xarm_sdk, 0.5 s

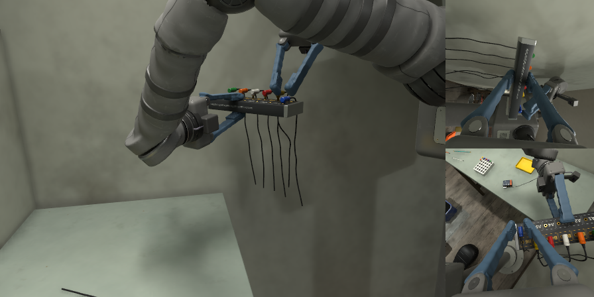R 328 271 315, -9 64 -77, 99 14 0, 18. L 442 299 269, 13 -99 8, -2 7 100, 24. Camera -161 899 417, 71 -65 -28, -69 -73 -5
right.set_servo_cartesian([327.7, 270.8, 315.2, -179.8, -40.0, 97.8])
right.set_gripper_position(124)
left.set_servo_cartesian([441.5, 298.5, 268.8, 85.6, -0.5, 7.3])
left.set_gripper_position(166)

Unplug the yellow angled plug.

right.set_servo_cartesian([327.5, 270.7, 315.3, -179.8, -40.1, 97.8])
left.set_servo_cartesian([441.5, 298.5, 284.1, 85.2, -0.3, 7.3])
left.set_gripper_position(0)
